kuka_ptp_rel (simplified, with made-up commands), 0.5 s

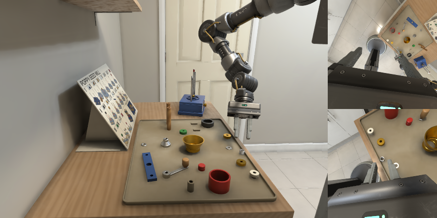R joints 31 68 -110 127 23 -30 -141, 284 -264 925, 46 45 -77, 70 -71 0, 30. L joints 154 -13 -132 87 -26 64 -156, 455 -49 1431, 0 0 -100, 0 -100 0, 110. Torso joints 935. Base. Camera 876 193 1275, -48 -81 -34, -86 51 -1

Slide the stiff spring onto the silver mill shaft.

R: PTP_REL {A1 0.45, A2 -1.79, A3 0.44, A4 -1.77, A5 -1.13, A6 -0.16, A7 1.32}
L: PTP_REL {A1 -0.17, A2 -0.03, A3 -0.22, A4 -0.23, A5 0.04, A6 0.09, A7 -0.18}
